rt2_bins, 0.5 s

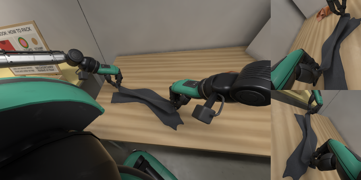R 384 101 884, 2 6 -100, 26 96 6, 0, tips 16 42 124, 25 50 126, 2 47 126, -12 47 122, -28 49 109. L 326 392 880, 5 -3 -100, -89 45 -6, 0, tips 15 -35 125, 21 -50 125, 4 -47 125, -12 -47 122, -27 -49 110. Base. Head 42 39. Camera 157 57 1211, 43 52 -74, 65 -75 -15

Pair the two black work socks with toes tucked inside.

0 106 122 88 128 128 128 255 128 128 128 128 128 128 128 128 128 128 128 128 128 128 128 106 123 87 128 128 128 255 128 128 128 128 128 128 128 128 128 128 128 128 128 128 128 128 128 128 128 128
